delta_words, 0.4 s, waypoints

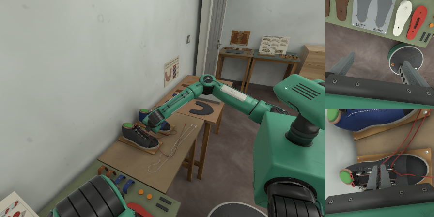R -111 702 837, -32 81 50, 77 53 -36, 5. L -103 450 117, 0 100 0, 41 0 91, 110. Base. Camera 817, -1 54 84, 100 2 0

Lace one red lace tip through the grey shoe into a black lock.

R left 3 down 3 near 4 tipaway 1 cw 3 tipleft 1 close 5 L right 1 up 1 away 1 tipaway 0 B500500500
